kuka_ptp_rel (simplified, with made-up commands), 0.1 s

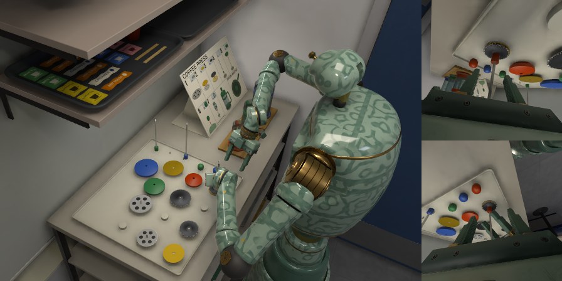R joints 92 27 -111 125 75 -60 49, 344 1 120, 14 42 -90, -96 26 -2, 67. L joints 25 43 -53 125 55 -63 22, 382 68 73, 38 -60 -71, 84 54 1, 53. Torso joints 392. Base. Camera 5 1010 1165, 30 -68 -66, -89 -46 6

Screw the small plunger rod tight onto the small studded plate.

R: PTP_REL {A1 3.30, A2 -4.46, A3 0.36, A4 -4.30, A5 9.39, A6 -2.59, A7 -6.06}
R: GRIP(36.2)
L: PTP_REL {A1 -0.46, A2 -0.16, A3 -0.17, A4 -0.76, A5 -0.58, A6 0.91, A7 -0.73}
L: GRIP(76.4)
